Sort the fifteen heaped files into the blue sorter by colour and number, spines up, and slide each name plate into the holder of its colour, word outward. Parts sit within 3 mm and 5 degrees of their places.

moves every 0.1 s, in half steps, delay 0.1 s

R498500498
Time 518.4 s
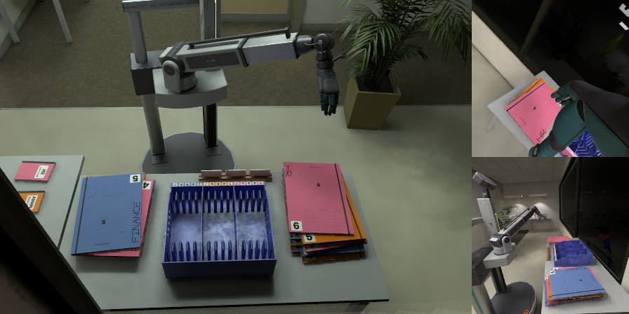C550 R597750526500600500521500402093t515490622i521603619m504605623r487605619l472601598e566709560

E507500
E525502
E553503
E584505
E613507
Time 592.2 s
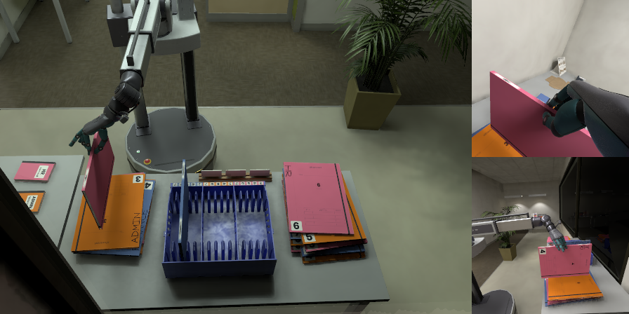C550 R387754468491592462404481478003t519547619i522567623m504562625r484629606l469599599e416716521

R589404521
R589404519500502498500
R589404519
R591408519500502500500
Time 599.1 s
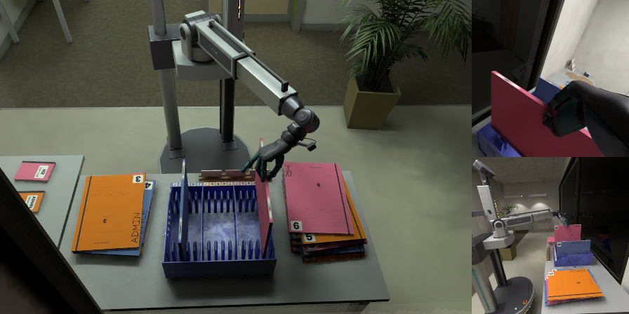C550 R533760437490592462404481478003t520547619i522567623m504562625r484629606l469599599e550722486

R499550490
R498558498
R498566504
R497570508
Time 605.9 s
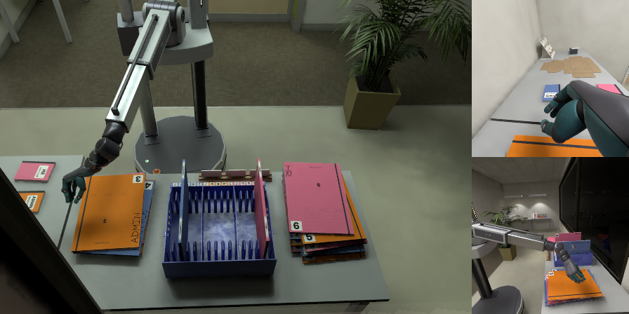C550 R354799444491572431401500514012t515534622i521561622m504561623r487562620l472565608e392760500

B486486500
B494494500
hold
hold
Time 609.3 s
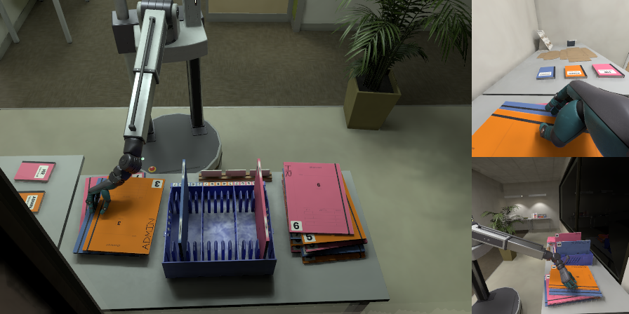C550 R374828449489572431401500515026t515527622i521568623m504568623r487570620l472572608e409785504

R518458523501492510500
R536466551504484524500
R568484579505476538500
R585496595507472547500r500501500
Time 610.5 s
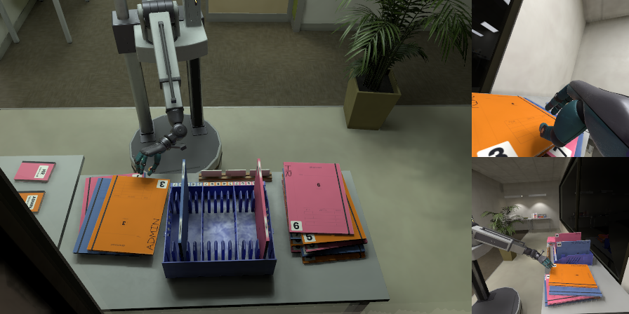C550 R418820496468564430438430465026t515527622i521568623m504568623r487569619l472572608e444795565

R585500545507472545500
R574500528505474538500
R559502516506480531500
R532502506505488518500
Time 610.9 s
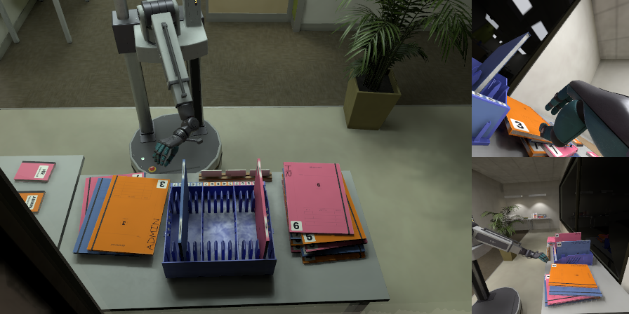C550 R434819504463557426469418452026t515527622i521568623m504568623r487569619l472572608e451799574

R510502501
hold
hold
hold
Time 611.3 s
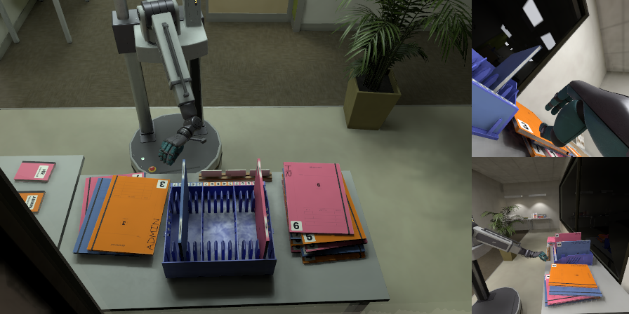C550 R437819505463556426475417450026t515527622i521568623m504568623r487569619l472572608e452799575

hold
R498502496
hold
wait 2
R508514473
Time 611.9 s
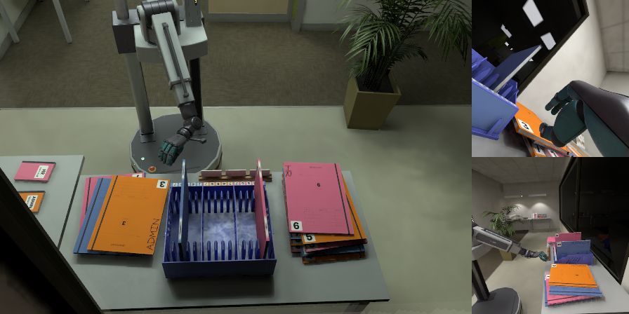C550 R437820505463556426475417450026t515527622i521568623m504568623r487569619l472572608e452799575

R514532447
R510560451
R498576468
R485560463
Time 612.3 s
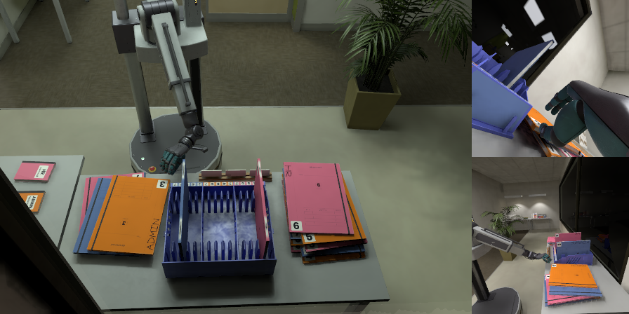C550 R439831496463556426475417450026t515527622i521568623m504568623r487569619l472572608e454810566

R476530448
R470510442
R470502444
R479500458
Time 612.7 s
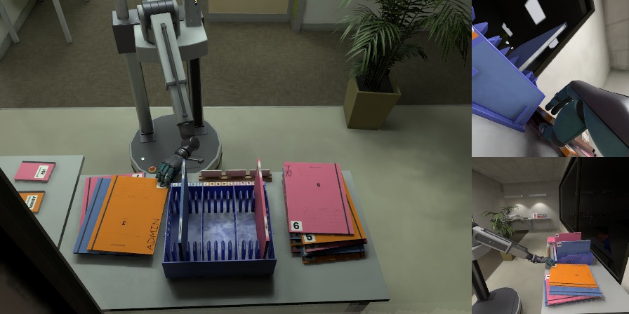C550 R433835485463556426475417450026t515527622i521568623m504568623r487569619l472572608e449814555

R490500477
hold
Rt500501500
hold
Rt500502500
Rt500501500i500495499m500494500r500495501l500504500
Rt500502500i500488497m500491498r499495501
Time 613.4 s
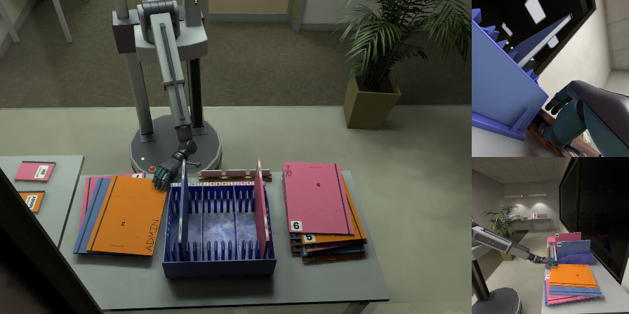C550 R432835482463556426475417450027t515526622i521568623m504568623r487569619l472572608e448814553

Rt502516499i500488497m500491498r499495501
Ri500488497m500490497r500494500
Ri500489497m501490497r501494499
R498500498t501512498m501489496
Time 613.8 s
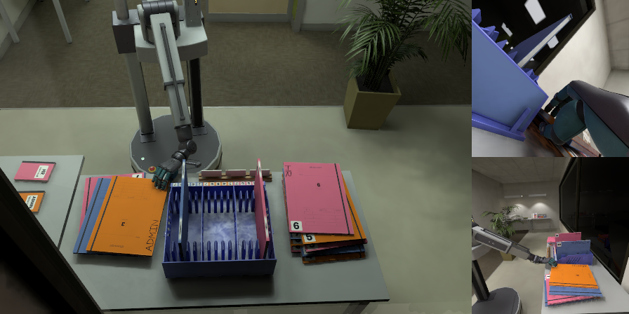C550 R432834482463555426476417450017t516530623i522562622m503563623r487562620l472576607e448814553

Rr501493499
Rr501493499
Rr501493499
Rr501491497
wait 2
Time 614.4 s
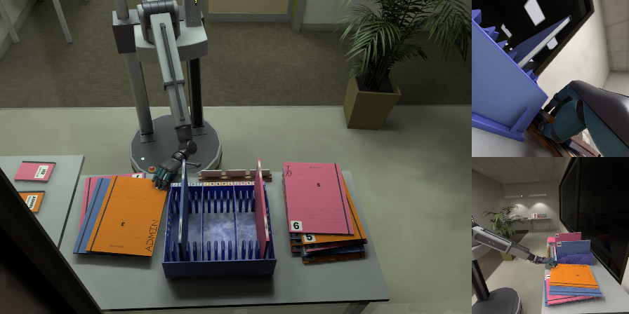C550 R432834482462554425476416451017t516529624i522561622m504561623r488559620l472576607e448815553

R496472498499502484500
R492440499494504469500
R486414501485512463500
R480404502477522464500
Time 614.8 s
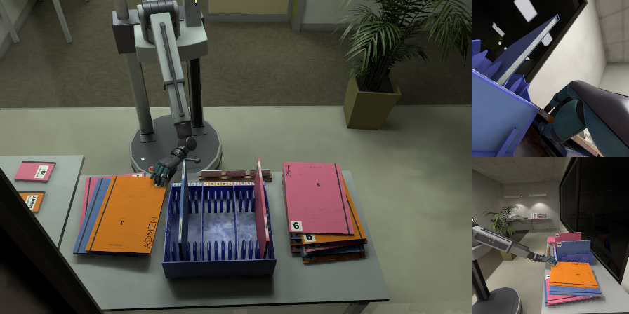C550 R431824482468554422462418458014t516530624i522558622m504559622r488557620l472576607e448805553

R472404502474532468500
R466408501476538472500i499492498r499504500
R456412501480544476500i500493498m500496498r499507501
R446414500488546477500m500496499
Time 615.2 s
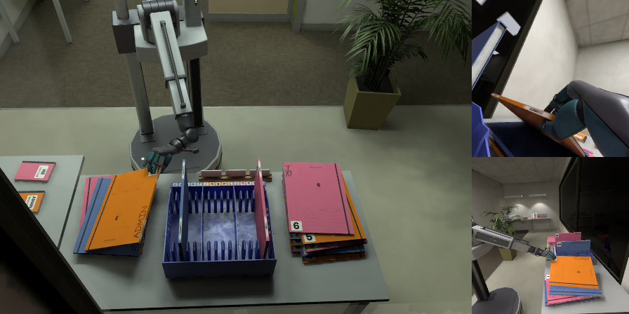C550 R425806483461548422440422482006t515533623i522554621m504554620r488556619l472576607e451795550

R434416501500544474500i499493497r500502501
R424420500509538467500t501510497i499493497m500496498r500499500
R418430502515530461500r500498500
R412440501519522457500
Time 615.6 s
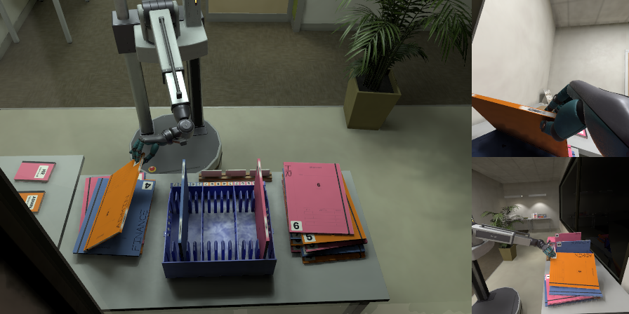C550 R408788484452561437420440503006t515532624i522552620m504553620r487559620l472576607e447768540

R406448503522516453500
R400456502520512453500
R393466504516508451500
R391474504512504451500
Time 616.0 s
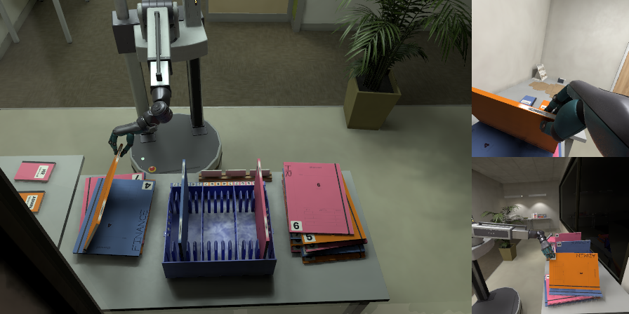C550 R388780486472583451404471504006t515531624i523551620m504553619r487559620l472576607e426745536

R403482505507502456500
R423490504502502468500
R456496503501500482500
R484498501500500494500
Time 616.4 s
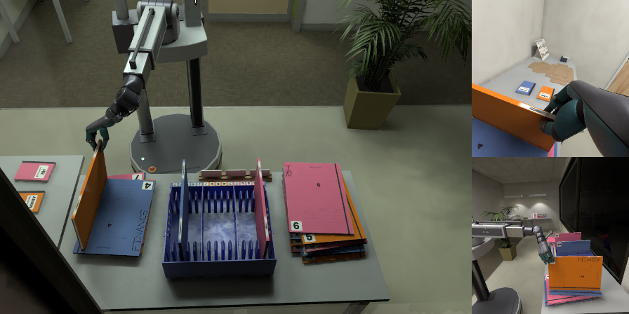C550 R373778487494588453400495505006t515531624i523552620m504553619r487559620l472576607e406735536

hold
hold
hold
hold
hold
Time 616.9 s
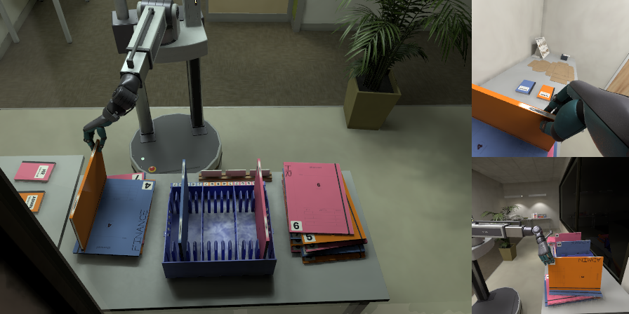C550 R373778487494588453400495505006t515531624i523552620m504553619r487559620l472576607e406735536

R502500500
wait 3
Rt501506499i499497499m500498499
Rt501500500i500501500m500501500
Rt500499500r500501500l500501500
Rm500501500
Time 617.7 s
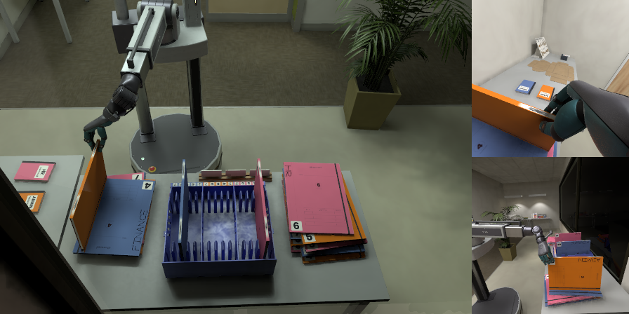C550 R373778487493588453400495505009t515530624i523553620m504554620r487559620l472577607e406735537

Rt500499500i500501500m500501500r500502500l500502500
Rm500502500r500502500l500502500
Rt500497499i501503500m500504500r500504500l500504499
Rm500503500l500502500
Ri500501500l500501500
Rt500499500i500499500l500498500
